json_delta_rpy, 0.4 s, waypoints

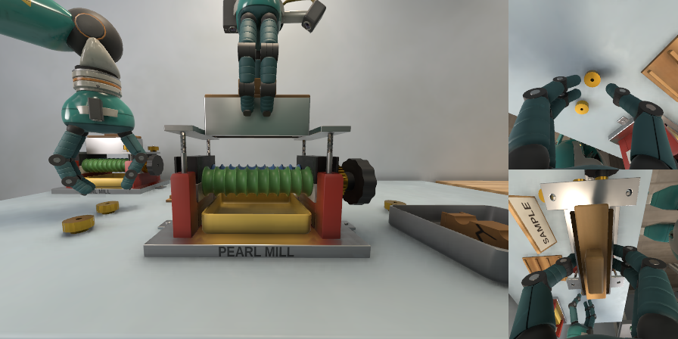R 426 0 165, -2 2 -100, -100 0 2, 41, tips 0 -28 144, 12 30 146, -12 30 146. L 477 262 54, 0 0 -100, 54 -84 0, 36, tips 0 27 145, 12 -26 146, -12 -26 146. Base. Head 1 6. Camera 187 1 107, 99 1 -10, 1 -100 0

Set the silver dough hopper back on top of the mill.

{"right": {"position": {"x": -0.6, "y": 0.5, "z": -8.0}, "grip": 0.21, "thumb": {"thumb_x": 0.0, "thumb_y": 34.0, "thumb_z": -15.0}, "index": {"index_x": 0.0, "index_y": -30.0, "index_z": -10.0}, "middle": {"middle_x": 0.0, "middle_y": -29.0, "middle_z": -10.0}}, "left": {"position": {"x": -0.3, "y": -0.3, "z": 0.2}, "thumb": {"thumb_x": 0.0, "thumb_y": -0.3, "thumb_z": -0.5}, "index": {"index_x": 0.0, "index_y": 0.2, "index_z": -0.1}, "middle": {"middle_x": 0.0, "middle_y": 0.6, "middle_z": -0.1}}, "head": {"pan": -0.2, "tilt": 0.0}}
